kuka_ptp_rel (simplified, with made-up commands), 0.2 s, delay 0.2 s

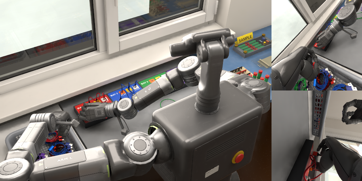R joints 77 4 -111 78 -16 -35 41, 570 159 48, 86 7 -50, 0 99 13, 9, tips 18 30 107, 18 64 107, 6 44 73, -10 41 62, -22 40 57. L joints 109 79 -122 114 93 -29 -4, 446 294 117, 4 -13 -99, -81 58 -11, 0, tips 17 -40 104, 21 -51 106, 7 -44 66, -10 -42 59, -21 -41 53. Torso joints 244. Base. Camera -482 551 1160, 64 -39 -67, -52 -85 0

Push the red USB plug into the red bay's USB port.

R: PTP_REL {A1 0.83, A2 -0.57, A3 -0.78, A4 0.10, A5 1.24, A6 -0.68, A7 -0.68}
R: GRIP(8.7)
R: SET_thumb({thumb_x 0.3, thumb_y 1.0, thumb_z 0.1})
R: SET_ring({ring_x 0.0, ring_y -0.1, ring_z 1.4})
L: PTP_REL {A1 0.01, A2 -0.04, A3 0.00, A4 0.06, A5 -0.19, A6 -0.01, A7 0.22}
L: SET_thumb({thumb_x -0.9, thumb_y 9.2, thumb_z 6.5})
L: SET_index({index_x -1.1, index_y -8.1, index_z 6.7})
L: SET_ring({ring_x 0.0, ring_y -0.2, ring_z -1.1})
L: SET_little({little_x -0.3, little_y -0.2, little_z -0.9})
